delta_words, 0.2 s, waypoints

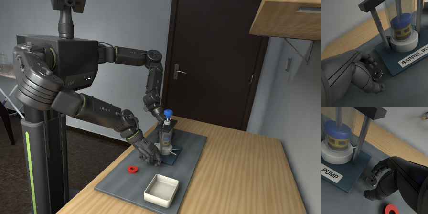R 4 476 743, 8 97 23, 94 0 -35, 47, tips 13 10 104, 20 69 105, 5 69 105, -9 34 53, -19 33 47. L 60 477 960, -8 97 -22, -94 0 35, 46, tips 12 -10 104, 20 -69 105, 5 -69 105, -8 -33 53, -18 -34 48. Base. Camera 503, 3 32 95, 100 -10 0

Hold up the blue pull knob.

R left 4 up 24 away 1 tipaway 0 open 1t500500500i500500500m500500500r500500502l500500500 L up 30 tipaway 0 open 1t500500500i500501500m500500501r500499503l500500501 B500500500
